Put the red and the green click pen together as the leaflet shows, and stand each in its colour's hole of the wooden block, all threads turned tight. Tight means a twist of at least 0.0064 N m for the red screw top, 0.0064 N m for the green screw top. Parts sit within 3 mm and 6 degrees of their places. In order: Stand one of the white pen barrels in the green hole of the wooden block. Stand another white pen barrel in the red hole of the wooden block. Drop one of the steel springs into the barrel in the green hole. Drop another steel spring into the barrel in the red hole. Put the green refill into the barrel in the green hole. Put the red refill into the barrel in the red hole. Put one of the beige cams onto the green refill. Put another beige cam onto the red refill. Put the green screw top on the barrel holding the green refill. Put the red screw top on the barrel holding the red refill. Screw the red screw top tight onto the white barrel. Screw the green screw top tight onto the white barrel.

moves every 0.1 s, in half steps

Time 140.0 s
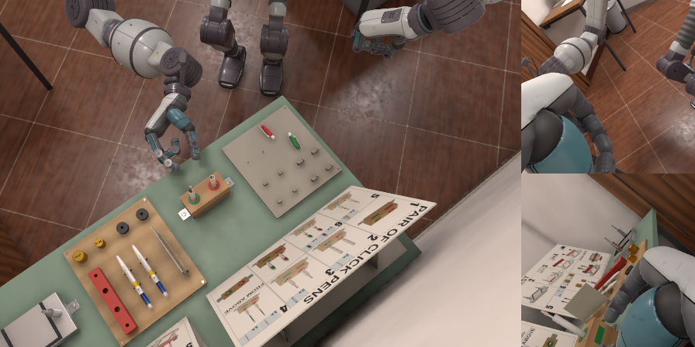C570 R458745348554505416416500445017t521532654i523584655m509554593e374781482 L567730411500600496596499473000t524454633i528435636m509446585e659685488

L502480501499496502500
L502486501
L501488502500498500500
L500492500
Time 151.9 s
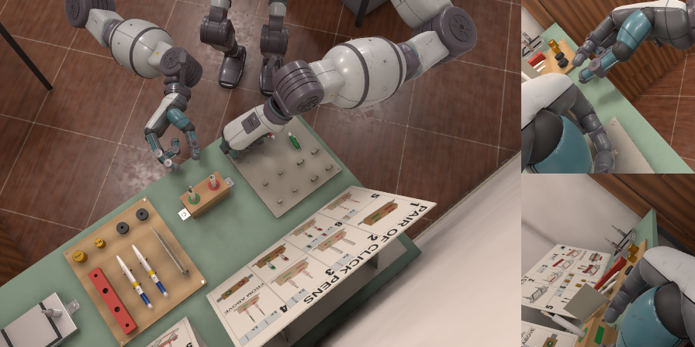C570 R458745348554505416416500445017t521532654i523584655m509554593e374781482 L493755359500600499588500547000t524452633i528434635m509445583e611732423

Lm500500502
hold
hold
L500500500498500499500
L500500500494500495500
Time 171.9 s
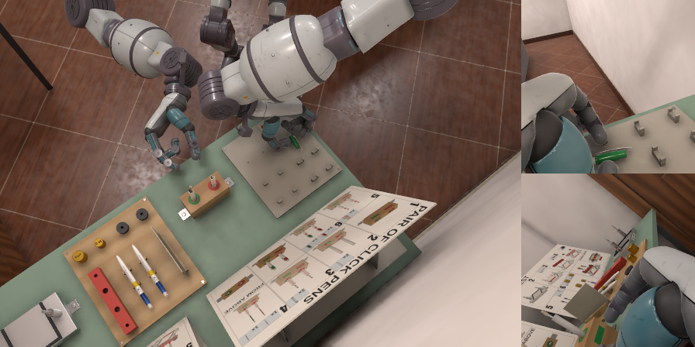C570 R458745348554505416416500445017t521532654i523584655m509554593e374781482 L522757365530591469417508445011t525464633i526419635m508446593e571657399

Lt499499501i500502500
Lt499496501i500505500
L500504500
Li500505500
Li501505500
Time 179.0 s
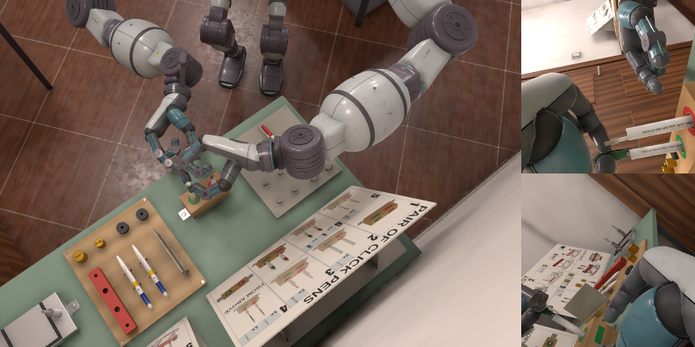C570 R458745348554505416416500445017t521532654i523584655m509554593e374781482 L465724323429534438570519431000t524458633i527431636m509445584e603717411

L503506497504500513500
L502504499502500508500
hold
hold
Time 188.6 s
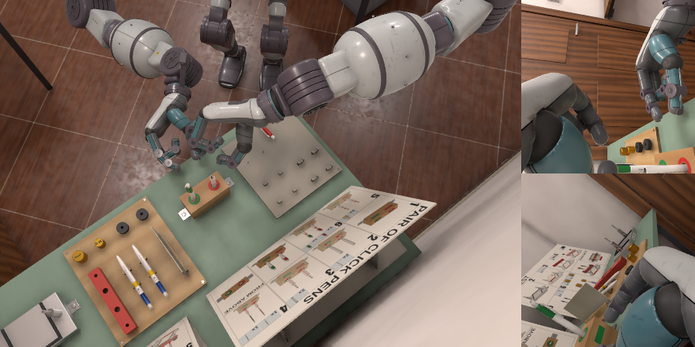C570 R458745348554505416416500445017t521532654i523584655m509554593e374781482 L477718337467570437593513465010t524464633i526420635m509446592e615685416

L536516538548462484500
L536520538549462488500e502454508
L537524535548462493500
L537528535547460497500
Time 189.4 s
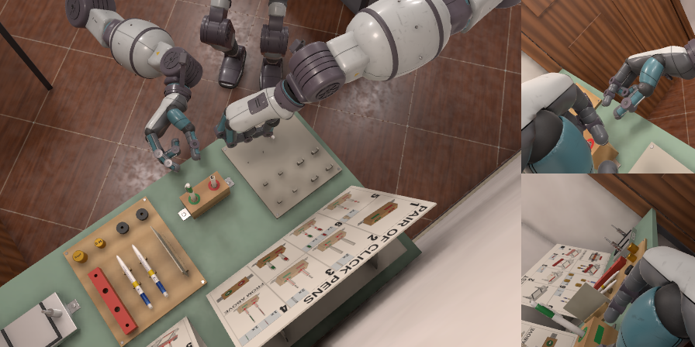C570 R458746348555505416416500445017t521532654i523584655m509554593e374781482 L495732355492599491594511531010t524464633i526420635m509446592e622676423

L543550535544460516500
L545552535542462521500
L545554535540462524500e553532553
L542554532534464524500
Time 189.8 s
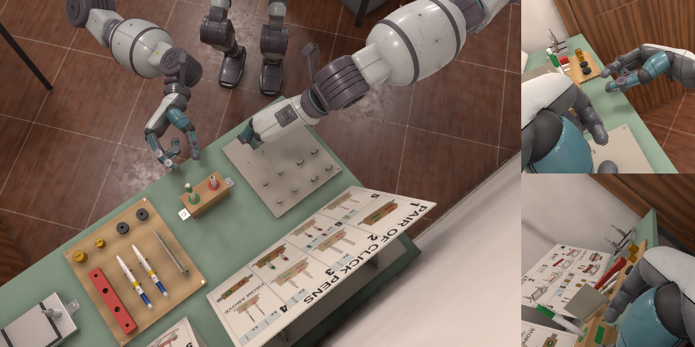C570 R458745348555505416416500445017t521532654i523584655m509554593e374781482 L504743364476595518579509561010t524464633i526420635m509446592e632683432

L528548523521476517500
L514540513511488509500
L504522505
hold
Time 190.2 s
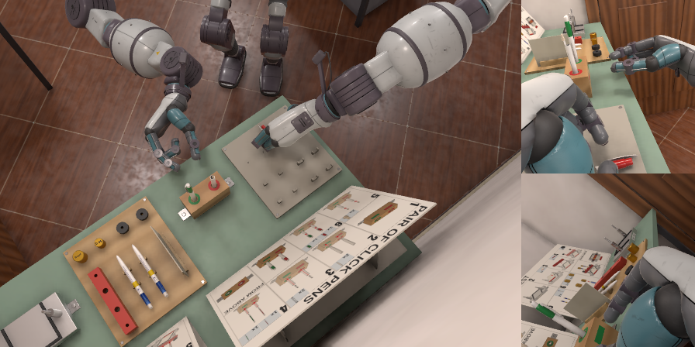C570 R458745348554505416416500445017t521532654i523584655m509554593e374781482 L508751367465590525570508571010t524464633i526420635m509446592e637688438

hold
L500502500500500500500t500501500
L495510504500498500500i499499500
L491520507
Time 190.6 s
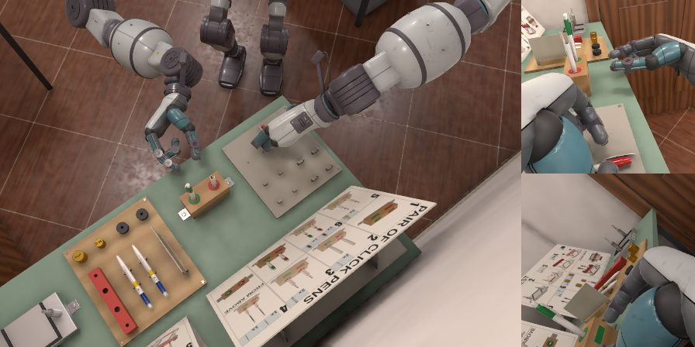C570 R458745348554505416416500445017t521532654i523584655m509554593e374781482 L507753368465590524570508571011t524464633i526419635m509446592e637688438

L491524507498498501500
L497524503
L500514500
hold
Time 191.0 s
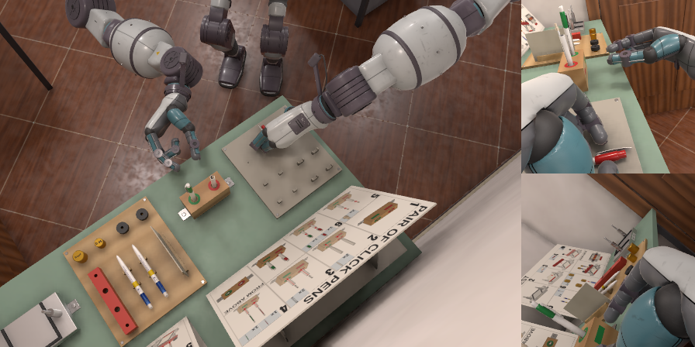C570 R458745348554505416416500445017t521532654i523584655m509554593e374781482 L506757369465591523569509571011t525464633i526419635m509446592e636689437

L500504500
Lt499501501
Lt499499501i500502500
Lt499496501i501505500
hold
Li501505500
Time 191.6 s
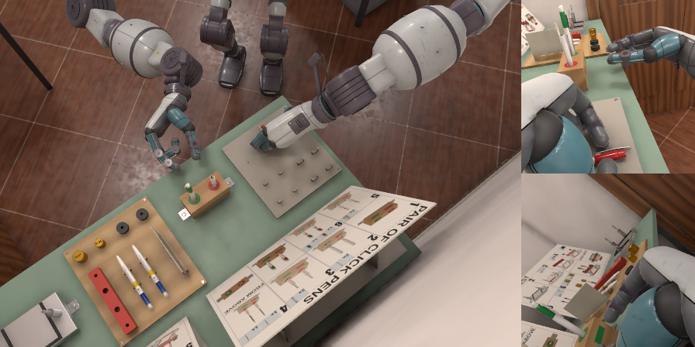C570 R458745348554505416416500445017t521532654i523584655m509554593e374781482 L506756369465591523569509571006t525461633i527423635m509446592e636689437

Li500505500
Lt499499500i500505500
Lt499498500i500505500
Lt499497500i501505500
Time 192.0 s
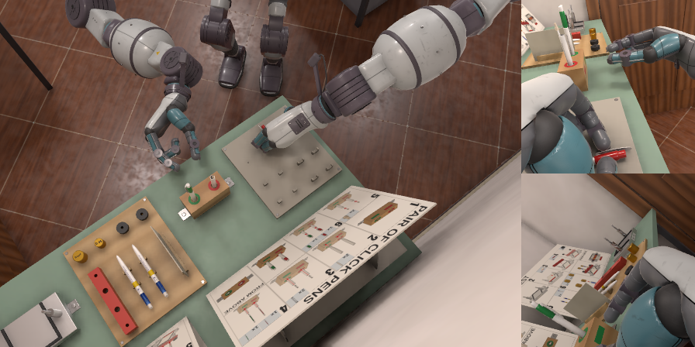C570 R458745348554505416416500445017t521532654i523584655m509554593e374781482 L506757369465591523569509571001t525459633i527429636m509446592e636689437

Lt499496500i500505500
Lt499501500i500501499
Lt500499499i501502498m500500499
Lt500498499i501503498m500501496
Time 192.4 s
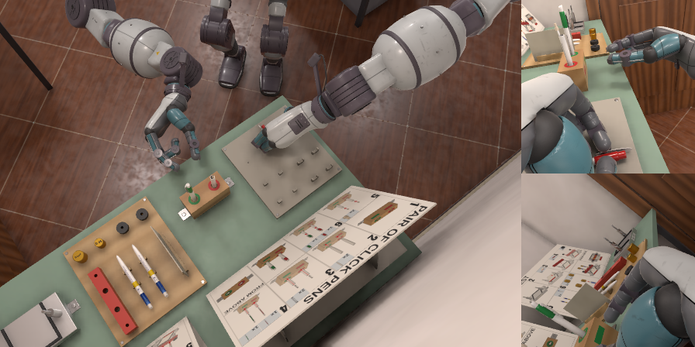C570 R458745348554505416416500445017t521532654i523584655m509554593e374781482 L506757369465591523569509571000t525459633i527430635m509446592e636689437

L500500500t500497499i501504499
L500484500i500503499m500500496e498488499
L499466496498502499500m500500496
L488448487488514489500i500502499m500500496
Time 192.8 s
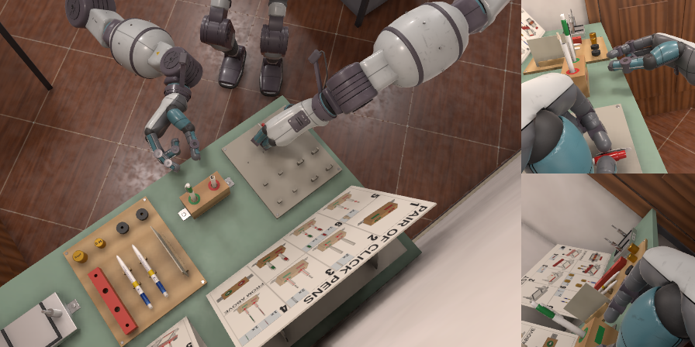C570 R458745348554505416416500445017t521532654i523584655m509554593e374781482 L506752368466591522571509570000t525458633i527431636m509446586e636687437

L474442476477528479500t500498500m500500497
L465444466468536476500m500499499e454464449
L463448465464540475500e455460453
L465450466460542478500e457466458
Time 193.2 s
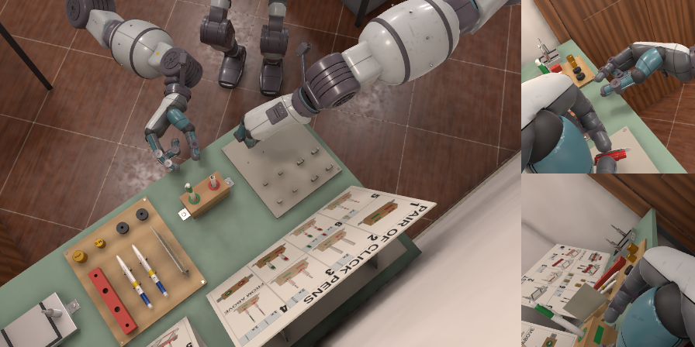C570 R458746348554505416416500446017t521532654i523584655m509554593e374781482 L500742361485598508586509549000t525458633i527431636m509446585e628680428

L466448468457542481500
L468456470456540486500
L468458470455540490500
L470462467455540494500
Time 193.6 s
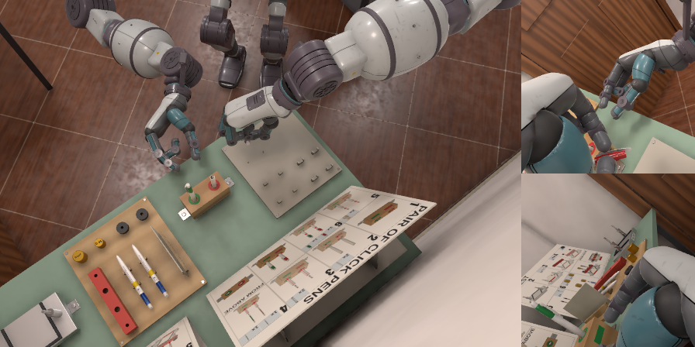C570 R458746348554505416416500446017t521532654i523584655m509554593e374781482 L494731353494597478598510517000t525458633i527431636m509446585e621676422

L472466468455540496500t500498499e486500487
Re498498499 L474470468454542501500e494506493
L474472468456542504500t501496498i501504498m500500499e499520496
L476474465455540511500m500499498e501534498
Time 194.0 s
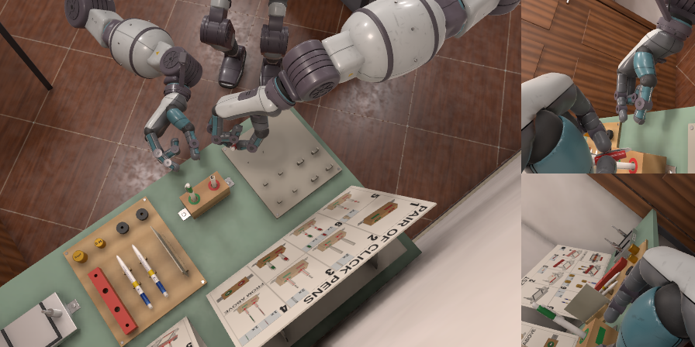C570 R458745348554505416416500446017t521532654i523584655m509554593e374781482 L486723344481583447597509478000t525458633i527431636m509446584e619678420

L476484465456540515500m500499497e501554496
L477486463457540518500t500496499e501566498
L479486462460540520500m500500498
L479486462463540523500
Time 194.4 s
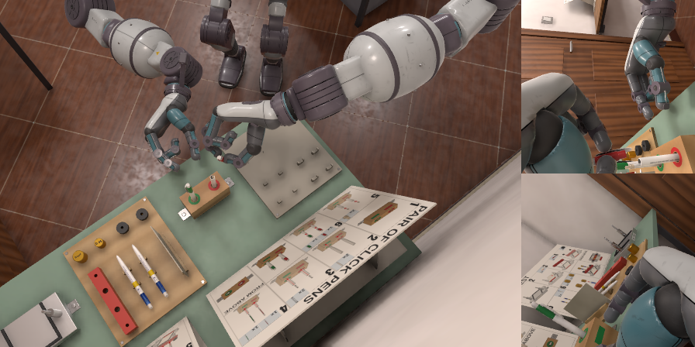C570 R458745348554505416416500446017t521532654i523584655m509554593e374780482 L480718335453560435585509448000t525458633i528431636m509445581e618691419

L479492464465538524500
L485500469474528520500
L490508480484518515500
L495506491492508509500
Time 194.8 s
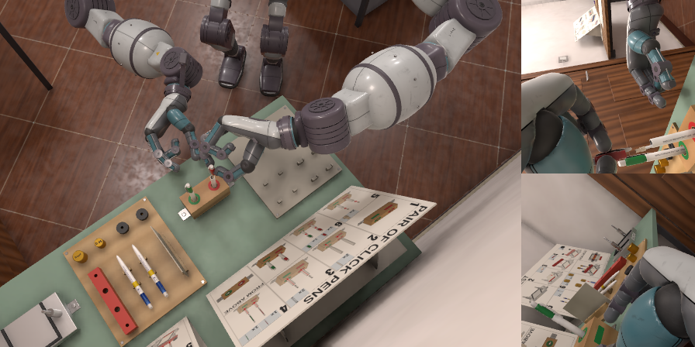C570 R458746348554505416416500446017t521532654i523584655m509554593e374781482 L477717330434542437572509431000t525458633i528431636m509445581e613708416

L498504499497502503500
Lt500497499i500503499m500500501
Lm500500502
Lm500501503
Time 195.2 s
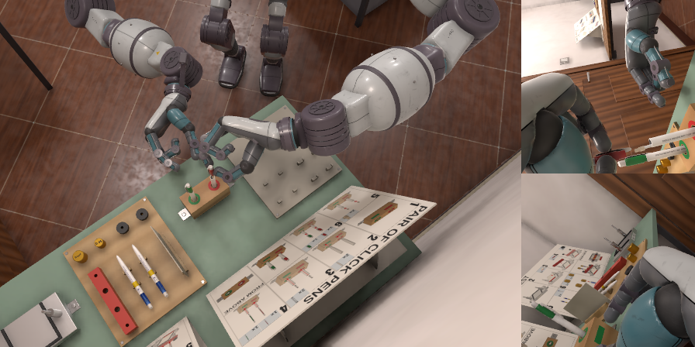C570 R458745348554505416416500445017t521532654i523584655m509554593e374781482 L476717330434541437572509431000t525457633i527431636m509445582e613710416

L500506500501500502500
L499510502
L499510502e502502501
L498508501498500501500e502498501
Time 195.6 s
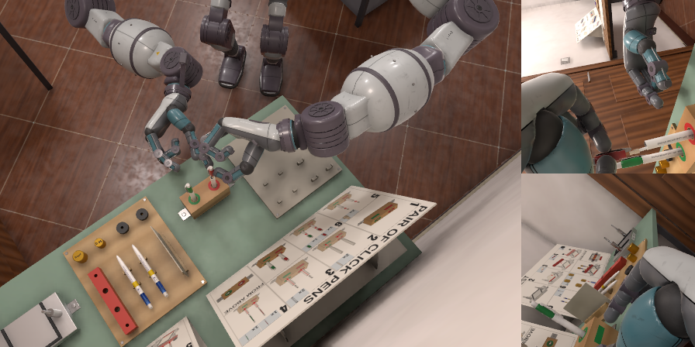C570 R458746348554505416416500445017t521532654i523584655m509554593e374781482 L476719330434540437572510431000t524457633i527430636m509446584e613711417

hold
hold
hold
L502502499
hold
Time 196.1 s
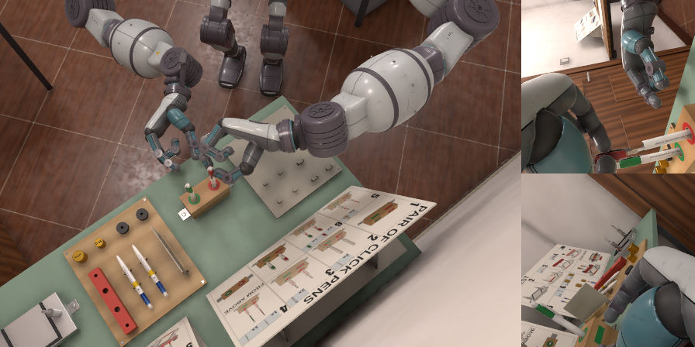C570 R458745348554505416416500445017t521532654i523584655m509554593e374781482 L476720330434540437572509431000t524457633i527430636m509446584e613711417

L502504501
L501508502
L500510500
L498510501
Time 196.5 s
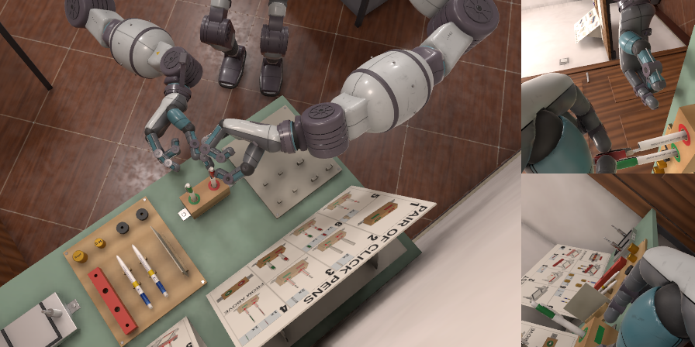C570 R458745348554505416416500445017t521532654i523584655m509554593e374781482 L476721330434540437572509431000t524457633i527430636m509446584e613712417

L498508501
L498506501
L499504502
hold
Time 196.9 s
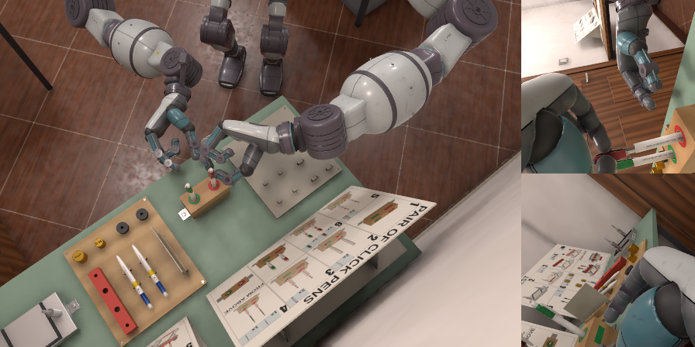C570 R458745348554505416416500445017t521532654i523584655m509554593e374781482 L476723330434540437571509431000t524457633i527430636m509446584e613713417

L499502502
L496502501
L496500501502500501500
L496500501
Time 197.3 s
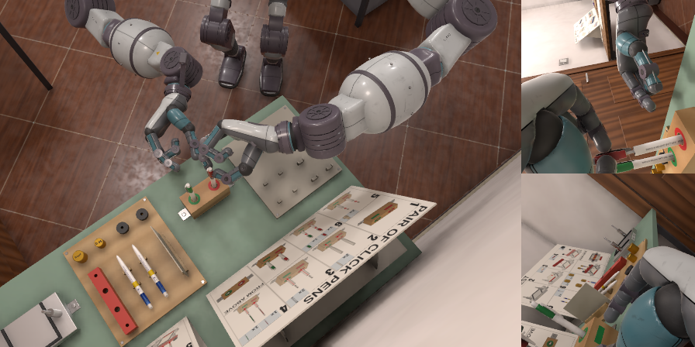C570 R458745348554505416416500445017t521532654i523584655m509554593e374781482 L475723331433540437571510431000t524457633i527430636m509446584e613713417

L499502502501500502500
L501504502502500506500
L504506499503500512500
L505508496505500517500
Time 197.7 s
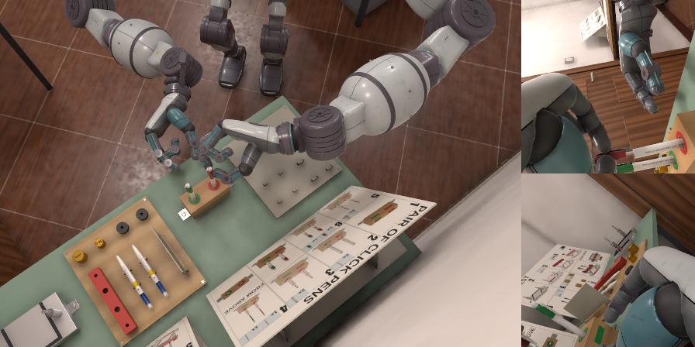C570 R458745348554505416416500445017t521532654i523584655m509554593e374781482 L475723331432538438571514431000t524457633i527430636m509446584e613716418

L506508498506500519500
L504508499505500517500
L504506499504500513500
L502504499502500508500
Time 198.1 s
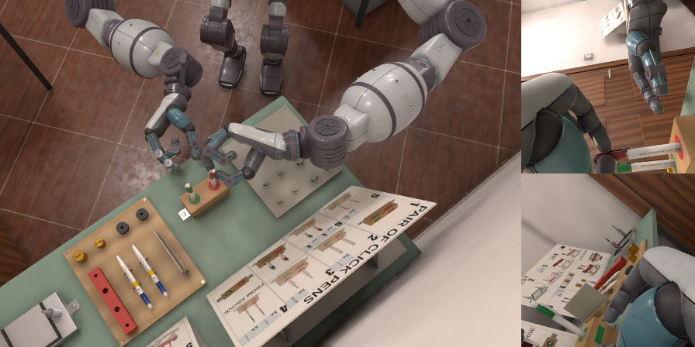C570 R458745348554505416416500445017t521532654i523584655m509554593e374781482 L476725331427532439568526432000t524457633i527430636m509446584e613725421

hold
hold
hold
hold
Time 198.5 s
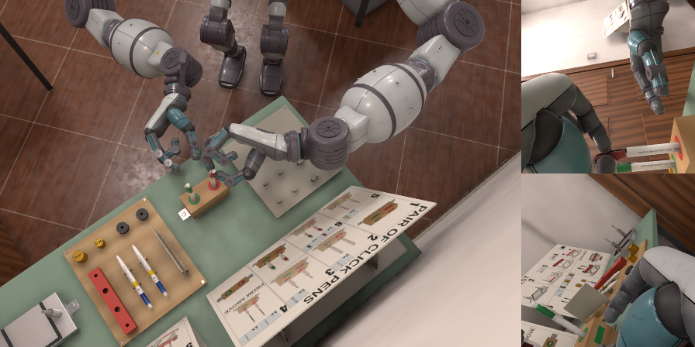C570 R458745348554505416416500445017t521532654i523584655m509554593e374781482 L476725331427531439568527432000t524457633i527430636m509446584e612726421

L498500501
L496500501
L497502503
hold
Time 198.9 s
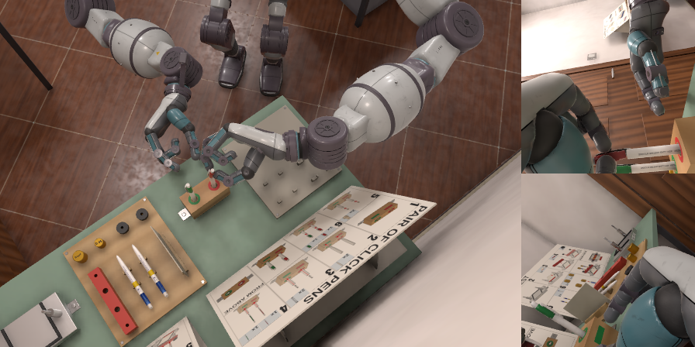C570 R458745348554505416416500445017t521532654i523584655m509554593e374781482 L476725331427531439568527432000t524457633i527430637m509446584e612726421

L502502499
Le494516502
L501502498
L501502498e495518504
